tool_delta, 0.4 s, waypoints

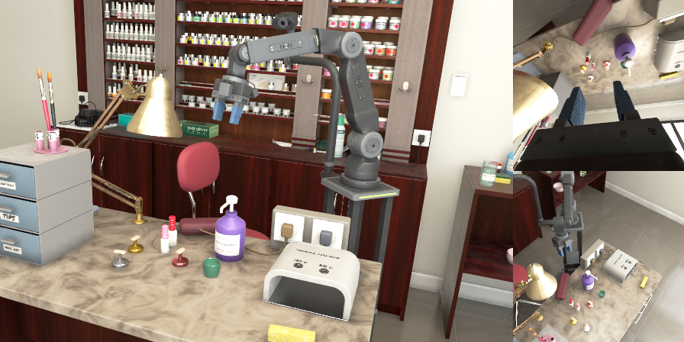R -76 204 1273, -17 97 -18, 89 7 -46, 46. Camera 572, 2 27 96, 100 -6 0

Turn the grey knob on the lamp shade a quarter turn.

R497389404501449509500
